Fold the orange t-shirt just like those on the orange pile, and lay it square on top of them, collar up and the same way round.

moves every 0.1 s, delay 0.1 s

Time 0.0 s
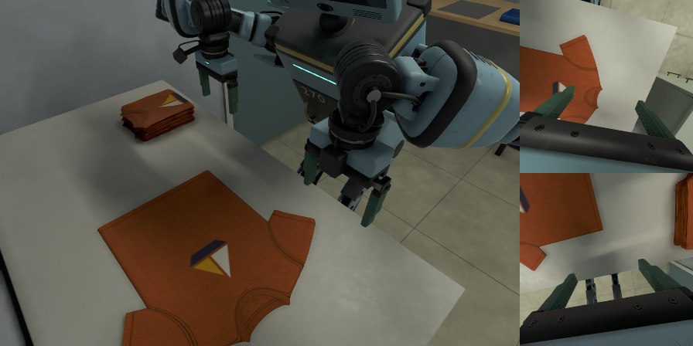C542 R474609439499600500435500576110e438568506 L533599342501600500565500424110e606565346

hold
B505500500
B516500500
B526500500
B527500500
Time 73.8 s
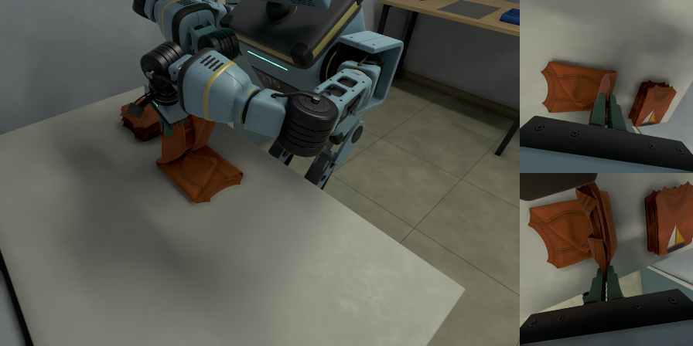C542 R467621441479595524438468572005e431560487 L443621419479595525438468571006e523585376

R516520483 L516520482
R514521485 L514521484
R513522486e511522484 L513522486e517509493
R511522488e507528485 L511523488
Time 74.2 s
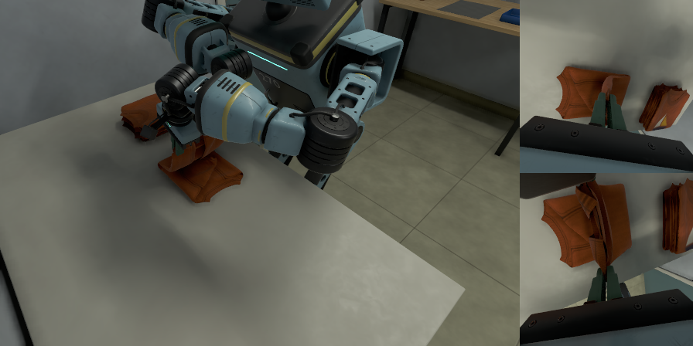C542 R474630433479595525438468572005e437566478 L450630412479595525438468571006e532590371

R509523490e505530487 L509523490
R507522492e504530489 L507522492
R506522494e504529491 L506521493e506506498
R506521495e504528493 L506521494e509510497
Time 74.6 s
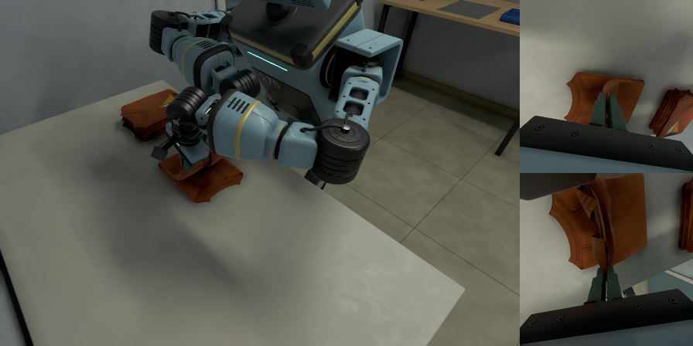C542 R478639429479595524438468572005e439578473 L454640407479595525438467571006e537595368

R505519496e504524494 L505519495
R504518497e503521496 L504518496
R503515497e503517497 L502515497
R502513498e503514497 L502514498
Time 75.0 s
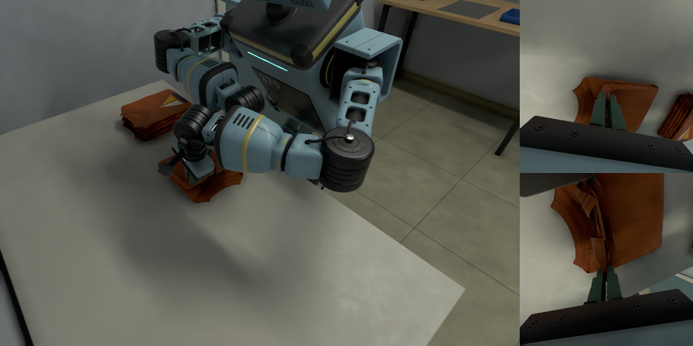C542 R481648427479595524438468572005e441589470 L456648405479595525438467571006e540599367

R502511498e503511498 L502512498
R501508499e503508498 L502507498
R500504499500500501500e502504499 L501503499
hold
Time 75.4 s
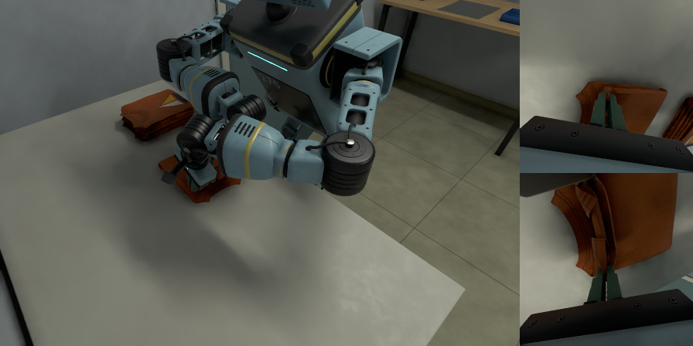C542 R481653426479595524438468572005e442594470 L456653404479595525438467571006e541601367

hold
hold
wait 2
R502501498499500499500 L501501498498500500500
R504502496498500498500 L503502496497500499500
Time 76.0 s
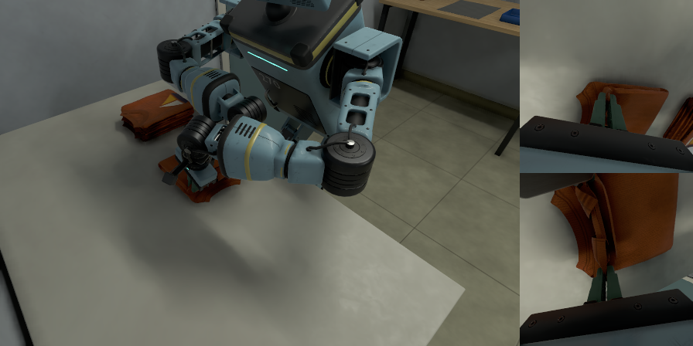C542 R481653426478595524438468572005e442594470 L457653404479595525438467571006e541601367

R504502496498500498500 L504502495497500498500
R504502495498500498500 L504502495498500497500
R504502496498500498500 L503502496498500498500
R503501497498500498500 L503502497498500498500
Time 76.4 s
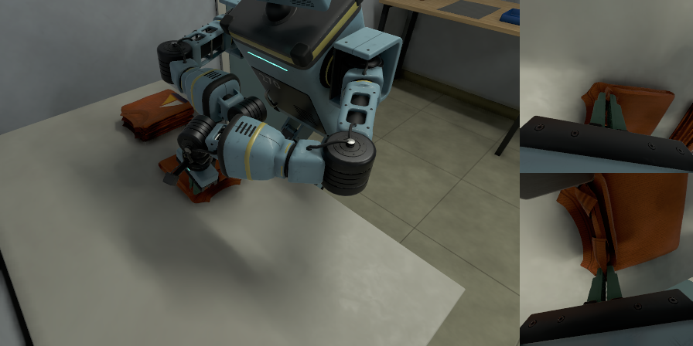C542 R483654424481596521437471573005e442595469 L458654402482596521437472572006e541600367

hold
hold
hold
R501500500499500499520 L500499500500500500518
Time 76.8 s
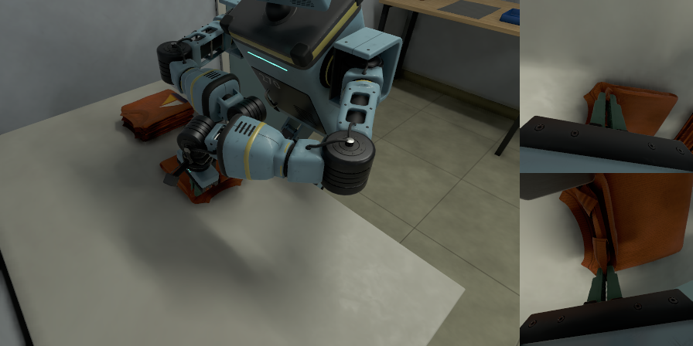C542 R484654423483597520437474573005e442596470 L459655402483597519437474573006e541600367

R501499499499500499526 L501499499499500500525
R502499497499500499500 L502499497498500499500
R504499495498500498506 L504499495498500498507
R506499493496500497500 L506499493497500496500
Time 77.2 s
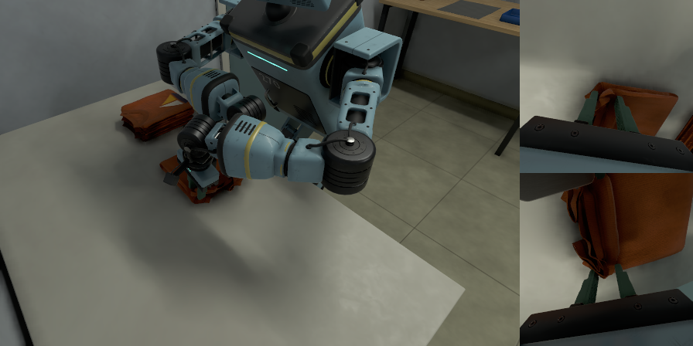C542 R484654422484597518437476573031e442596470 L459654401484597518436476573031e541600367

R507500491495500496500 L508500491495500495500
R508499490495500495500 L508499491494500496500
R509498490495500495503 L509497490495500496504
R508495491494500496500 L509495490495500495500
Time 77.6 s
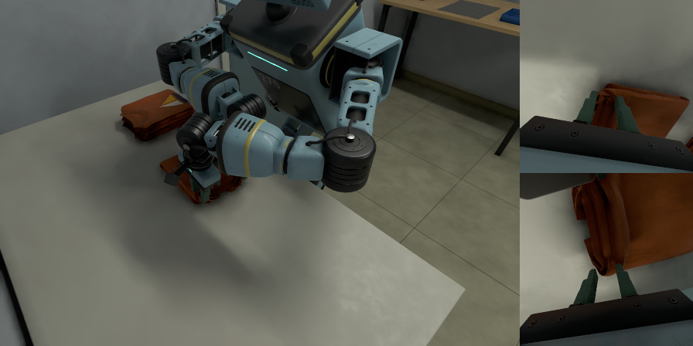C542 R487654419490599512435484575033e442596470 L462654398489599512435484575033e541598367

R507492492495500496504 L507493492495500495503
R504487495496500497500 L504487496496500497500
R501482499497500498504 L501481499497500498504
R496477505498500498500 L496477505498500498500
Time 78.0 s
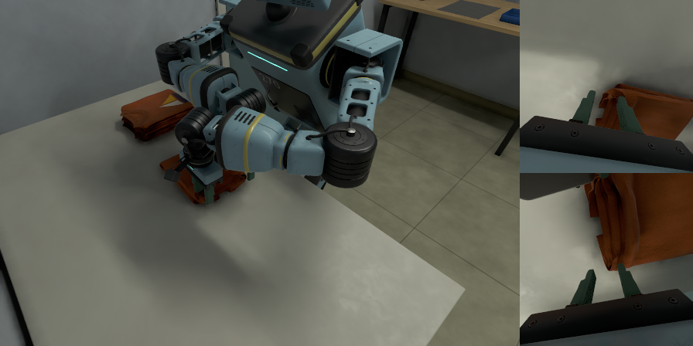C542 R490650415495600505435493575040e441595470 L465650394495600505435493575040e541595367

R490475511499500498503 L490475511498500498504e484483506
R484478518498500498500 L483478518498500498500e476482510
R478483523497500497503 L478482524497500497500
R473488528497500497500 L474488529497500496500
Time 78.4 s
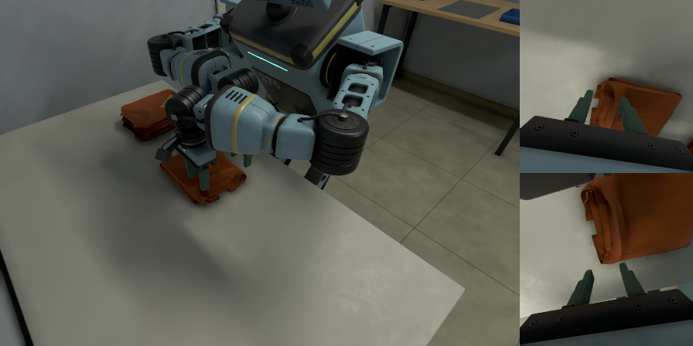C542 R486640420498600502435498576047e434591475 L461640398498600502434498575048e534588370

R471492531497500497500 L471493531497500497503
R471496533497500497500 L470497533497500497500
R470500534497500497500 L470500535496500497500
R470504533497500497500 L471503534496500497500e463496532
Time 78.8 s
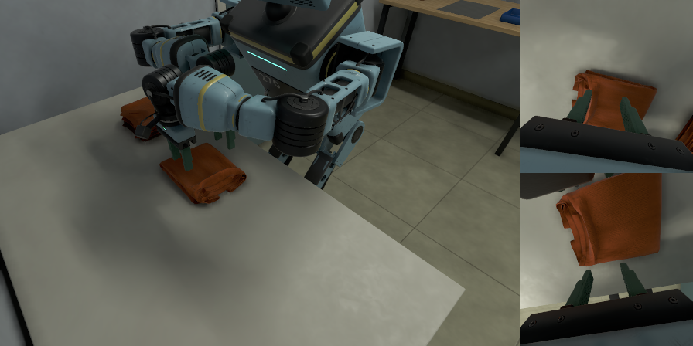C542 R474636433503600496435505575050e419591489 L450637411503600497434505575051e517585380

R472507532497500497503 L472506532497500498500e466497533
R474509530498500497500 L474509530497500498500
R477510527498500498500 L477511527498500499503
R481513522499500499500 L481514522498500499500
